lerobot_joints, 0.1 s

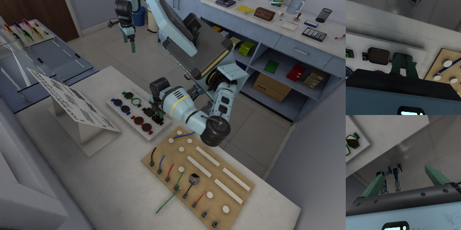R joints 22 132 40 117 134 -87 46, 401 -278 204, 0 0 -100, 0 -100 0, 110. L joints 135 44 -87 123 -80 94 -84, 433 166 44, 0 0 -100, -29 96 0, 14. Torso joints 249. Base. Camera 702 662 793, -35 -49 -80, -85 52 6
{"right_j1.pos": 22.0, "right_j2.pos": 132.2, "right_j3.pos": 39.8, "right_j4.pos": 117.2, "right_j5.pos": 134.5, "right_j6.pos": -86.5, "right_j7.pos": 46.2, "right_grip.pos": 100, "left_j1.pos": 135.3, "left_j2.pos": 43.9, "left_j3.pos": -87.4, "left_j4.pos": 122.9, "left_j5.pos": -79.9, "left_j6.pos": 94.1, "left_j7.pos": -83.8, "left_grip.pos": 13, "t1.pos": 249.0, "forward.pos": 0.0, "left.pos": 0.0, "turn_left.pos": 0.0}

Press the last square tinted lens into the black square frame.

{"right_j1.pos": 22.0, "right_j2.pos": 132.2, "right_j3.pos": 39.8, "right_j4.pos": 117.2, "right_j5.pos": 134.5, "right_j6.pos": -86.5, "right_j7.pos": 46.2, "right_grip.pos": 100, "left_j1.pos": 135.2, "left_j2.pos": 44.0, "left_j3.pos": -87.4, "left_j4.pos": 122.6, "left_j5.pos": -80.0, "left_j6.pos": 94.1, "left_j7.pos": -84.1, "left_grip.pos": 13, "t1.pos": 249.0, "forward.pos": 0.0, "left.pos": 0.0, "turn_left.pos": 0.0}
